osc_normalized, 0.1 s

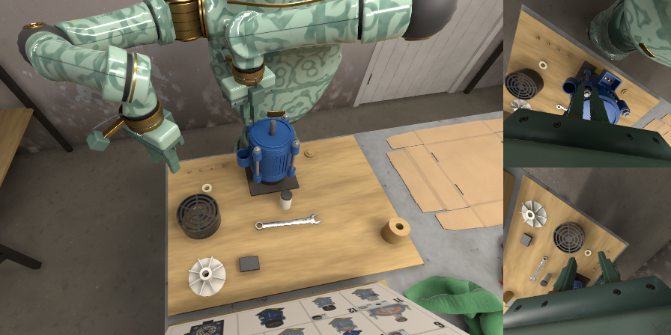R 445 -280 1034, 0 1 -100, -61 -79 0, 40. L 311 -93 1015, 1 0 -100, -43 90 0, 12. Base. Camera 800 -112 1483, -59 2 -81, 7 100 -2

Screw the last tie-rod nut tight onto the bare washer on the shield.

[0.000, 0.000, 0.000, 0.000, 0.000, 0.000, 0.27, 0.000, 0.000, 0.000, 0.000, 0.000, -0.319, 1.00, 0.000, 0.000, 0.000]
